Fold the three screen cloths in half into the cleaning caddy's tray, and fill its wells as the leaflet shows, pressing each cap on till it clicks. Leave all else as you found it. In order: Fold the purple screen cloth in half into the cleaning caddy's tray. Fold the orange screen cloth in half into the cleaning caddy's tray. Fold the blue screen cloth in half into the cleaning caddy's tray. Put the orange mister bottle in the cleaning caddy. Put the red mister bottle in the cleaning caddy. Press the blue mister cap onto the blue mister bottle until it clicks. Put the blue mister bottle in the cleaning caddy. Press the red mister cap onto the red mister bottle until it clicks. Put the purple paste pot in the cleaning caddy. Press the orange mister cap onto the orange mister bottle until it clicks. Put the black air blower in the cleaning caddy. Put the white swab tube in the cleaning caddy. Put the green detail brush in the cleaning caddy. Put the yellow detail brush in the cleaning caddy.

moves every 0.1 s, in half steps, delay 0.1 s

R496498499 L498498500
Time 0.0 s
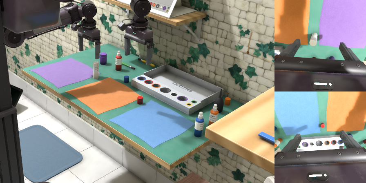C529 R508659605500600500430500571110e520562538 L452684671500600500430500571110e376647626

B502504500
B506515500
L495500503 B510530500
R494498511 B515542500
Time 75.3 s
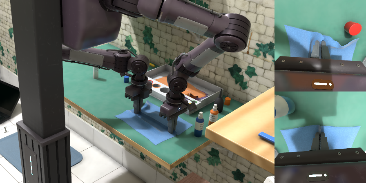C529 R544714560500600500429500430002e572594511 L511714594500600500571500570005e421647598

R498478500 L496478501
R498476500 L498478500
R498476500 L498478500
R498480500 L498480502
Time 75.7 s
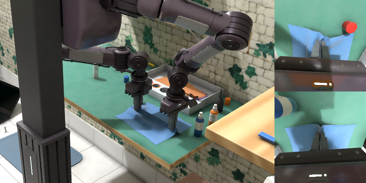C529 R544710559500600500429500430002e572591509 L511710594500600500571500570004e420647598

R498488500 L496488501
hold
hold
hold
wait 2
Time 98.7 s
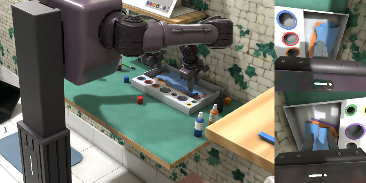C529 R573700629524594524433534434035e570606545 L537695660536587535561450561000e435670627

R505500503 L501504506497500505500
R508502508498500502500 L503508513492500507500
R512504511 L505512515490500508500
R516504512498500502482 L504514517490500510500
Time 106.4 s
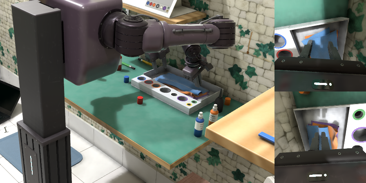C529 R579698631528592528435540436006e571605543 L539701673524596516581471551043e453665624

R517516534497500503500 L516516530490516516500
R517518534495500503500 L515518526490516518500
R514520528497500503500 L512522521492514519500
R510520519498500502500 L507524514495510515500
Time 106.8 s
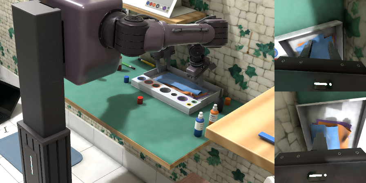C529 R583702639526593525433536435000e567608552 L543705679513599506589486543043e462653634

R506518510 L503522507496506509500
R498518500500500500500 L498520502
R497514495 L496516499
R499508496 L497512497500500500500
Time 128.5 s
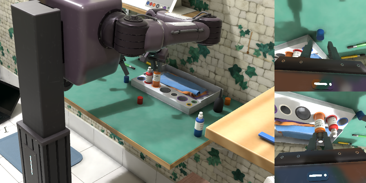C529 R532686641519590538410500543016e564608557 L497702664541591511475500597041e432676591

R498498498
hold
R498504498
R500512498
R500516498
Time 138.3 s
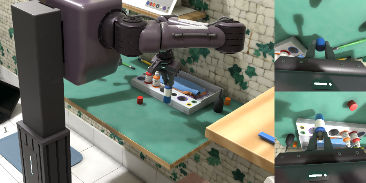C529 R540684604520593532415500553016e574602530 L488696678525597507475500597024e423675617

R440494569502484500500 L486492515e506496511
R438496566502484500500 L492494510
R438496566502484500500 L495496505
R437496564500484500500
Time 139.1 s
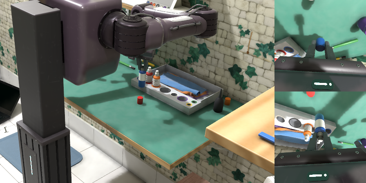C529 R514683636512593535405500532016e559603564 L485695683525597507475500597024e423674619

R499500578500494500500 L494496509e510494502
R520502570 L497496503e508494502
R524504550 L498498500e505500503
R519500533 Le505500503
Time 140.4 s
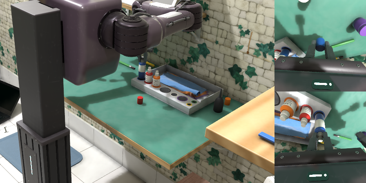C529 R515684658510593536404500527016e549603574 L483694686525597507475500597024e424674620

hold
hold
hold
R500504498
R500508498
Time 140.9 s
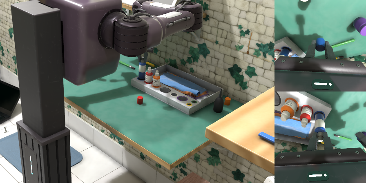C529 R516684658510593536404500527016e550603574 L483694686525597507475500597024e424674620

R499510496
R499508496
R500504498
R500500498
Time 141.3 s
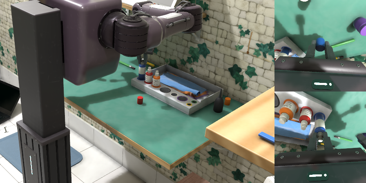C529 R516686658510593536404500527016e550604574 L483694686525597507475500597024e424674620

hold
hold
R499506496
R501516496
R500520498
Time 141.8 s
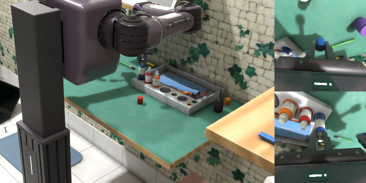C529 R516687658510593536404500527016e549605574 L483694686525597507475500597024e424674620

R500518498
R501512496
R501508496
hold
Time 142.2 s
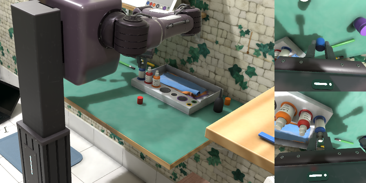C529 R516691658510593536404500527016e549607574 L483694686525597507475500597024e424674620

hold
R498500498500500500514
hold
hold
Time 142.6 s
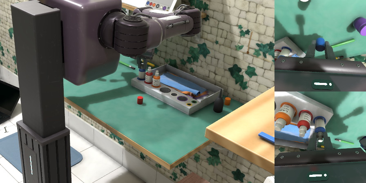C529 R516692658510593536404500527016e549607574 L483694686525597507475500597024e424674620

hold
hold
R501498496
hold
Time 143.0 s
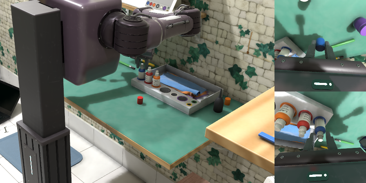C529 R516692658510593536404500527030e549607574 L483694686525597507475500597024e424674620

hold
hold
hold
R500494498 L498492498
R500480498e500482500 L499480496e503480503
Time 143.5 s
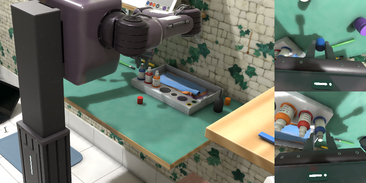C529 R516692658510593536404500527030e549607574 L483694686525597507475500597024e424674620

R498464498e500466500 L501464496e506462501
R499456496e498458502 L501456496e508456500
R499460496e498462502 L499460496e508460500
R500472498e498474502 L498472498e506470499
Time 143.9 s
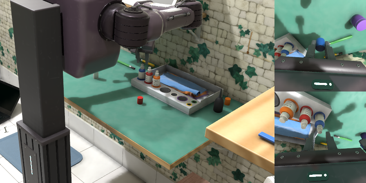C529 R516684658510593536404500527030e549601574 L483686685525597507475500597024e423667620

Le506488501
hold
hold
hold
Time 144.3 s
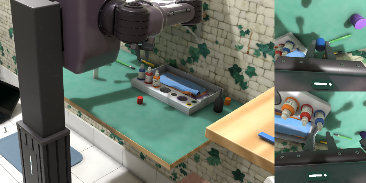C529 R516682658510593536404500527030e549598574 L483684686525597506475500597024e424664620

hold
R499498484 L504496493
R501500467498498500503 L508496490
R504500452498498502500 L513496486500502500500
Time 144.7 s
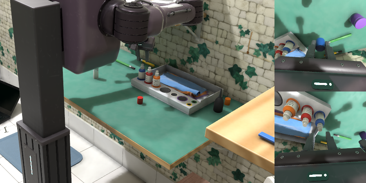C529 R515682656510593536404500527030e550597574 L484684685525597507475500597024e424664620

R505500440496498501506 L518496483500504500500
R503504429496498501500 L523496478
R502508427494498501500e529496469 L524496476500502498500
R499514428493498503500 L526496475500504498500
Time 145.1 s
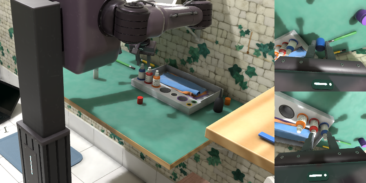C529 R516683643509594533403500525036e556598567 L488684682525597506477500597024e424664620

R498522432493498503500 L531496472500504500500
R498534436 L538496467
R496542442496502501500 L541498462500502500500
R493548447496502501500 L544498456500504500500e513498505
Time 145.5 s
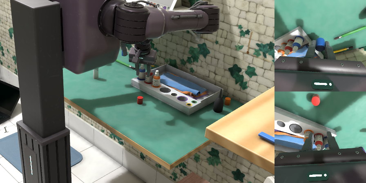C529 R516689629507595529403500524036e561600560 L496683675525597505479500598024e426664619

R492550451496502501500 L549496453500506500500
R492550453496502501500 L551496452
R495550458 L553496452500504498500
R495552468498502500500e499522494 L551498454
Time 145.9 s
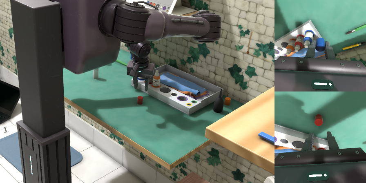C529 R514701618507596526403500526036e563606557 L507683665525597505482500598024e429664620

R496554481 L544500458
R499544494 L531500470
R498530500 L520500482
R498514502 L508498490
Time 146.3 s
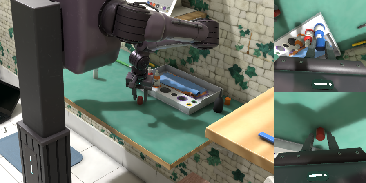C529 R514711615507597525404501527036e562611556 L515683658526597505483500599024e433663619

R498504498
hold
hold
hold
hold
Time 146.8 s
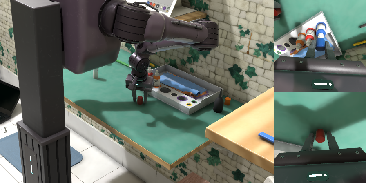C529 R514713615507597525404500527036e562613556 L516683657526597505483500599024e433663619

R498498500
R498498502
hold
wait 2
L500504498
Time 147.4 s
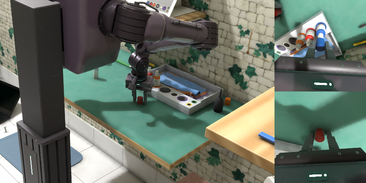C529 R514713616507597525404500527036e561613556 L516683657526597505483500599024e433663619

R499500496500500500493 L500510498
L498510498
R499498496500500500479 L498510498
L498508498
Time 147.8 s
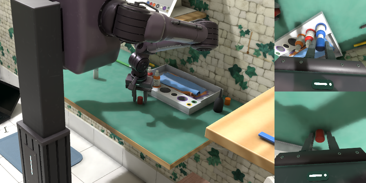C529 R514713615507597525404500527036e561613556 L516685657526597505483500599024e434664617

R498498498500500500473 L498508498
L498508500
R498500500500500500466 L498510500
L498510498
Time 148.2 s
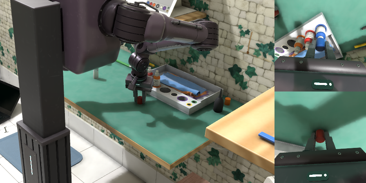C529 R513713615507597525404500527024e562613556 L516688657526597504483500599024e434664615

L498510498
R500498498 L498506498
hold
hold
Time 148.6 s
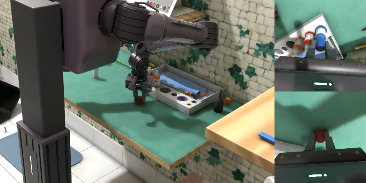C529 R514713615507597525404500527024e561613556 L516690657526597504483500599024e434664613

hold
L498502500
L498504500
L498504498
L500504498
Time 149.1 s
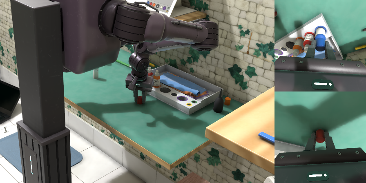C529 R514713615507597525404500527024e562613556 L516690657526597504483500599024e434665613

L500504498
L498506498
hold
hold
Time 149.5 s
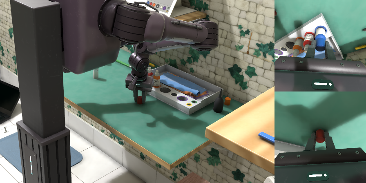C529 R514713615507597525404500527024e562613556 L516691657526596505483500599024e435665612

L498510498
L498514498
hold
hold
hold
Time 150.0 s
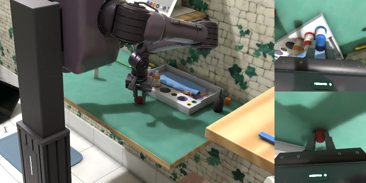C529 R513712615507597525404500527024e562613556 L516691657526596505483499599024e435665612

L498516498
L498520498
hold
hold
hold
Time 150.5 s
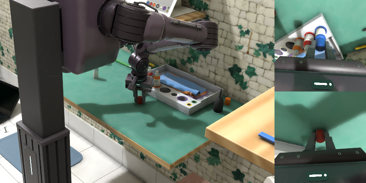C529 R513712615507597525404500527024e561613556 L516691657526596505483499599024e435665611

L498514500
L498510498
L498504498
R498498500 L498498498e502498511
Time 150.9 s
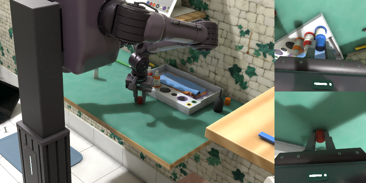C529 R514713615507597525404500527024e561613556 L516691657526596505483500599024e435665612

L498492498e503496515
L498486498e501496513
Le503496505
hold
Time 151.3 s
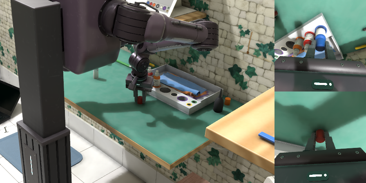C529 R514713615507597525404500527024e562613556 L516690657526597505483500599024e434664615

hold
L498498498
hold
L498502498
L498506498
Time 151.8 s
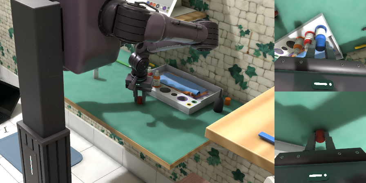C529 R514713615507597525404500527024e561613556 L516689657526597505483500599024e434664615

L498506498
L498506500500500500510
L498502500500500500509
hold
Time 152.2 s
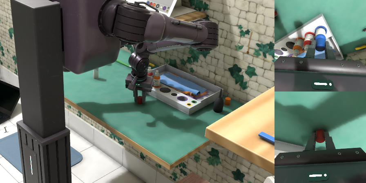C529 R513713615507597525404500527024e561613556 L516691657526597504483500599024e435664613

hold
hold
hold
hold
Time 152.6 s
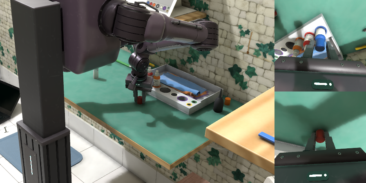C529 R513713615507597525404500527024e561613556 L516691657526597504483500599033e435664613

hold
R500490500 L498488498
R500478502 L497474497
R501462506 L490460500
R501450513e505472507 L485456501500500498503
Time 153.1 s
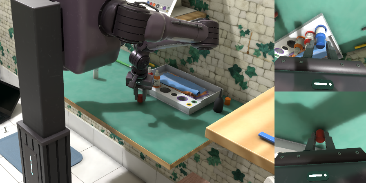C529 R514709616507597525404500527024e562612556 L516687657526597504483500599033e434664615

R506446528e501466515 L481468502501502494500
R510444539e496468518 L475482503502500492504
R511444545e496468518 L474490505501500494500
R513444546 L477492503501500494506
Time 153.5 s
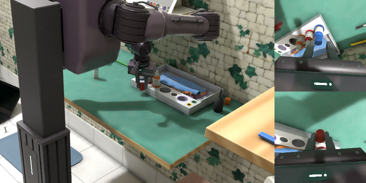C529 R516697623507597525404500526024e562605558 L511681658530595505483500599034e430664618

R513446546 L479492504501500494500
R512448548 L477492503502500492503
R513456552 L470492506502498492500
R516466557 L464494506502498490503
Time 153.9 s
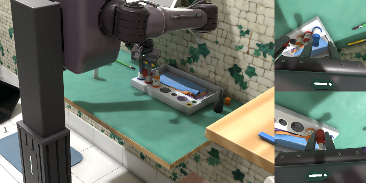C529 R519686634507597525404500527024e560599562 L506680659535594506483500599042e426665614

R517482561 L467494509502498490500
R518496557 L472496508501496494500
R515500546 L481498504501496496500
R510500531 L487500501501496496500
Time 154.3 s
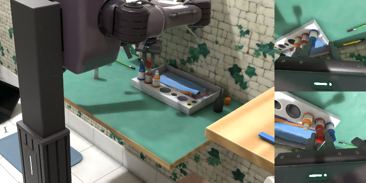C529 R523683647507597524404500527024e555597568 L499679662540591508481500598045e423667608

R505500513e492494508 L494498499
hold
hold
R499498496
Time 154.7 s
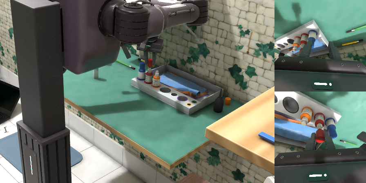C529 R524683650507597525404500526024e553596571 L498679662542591509480500598045e423667606

hold
hold
hold
R499498496
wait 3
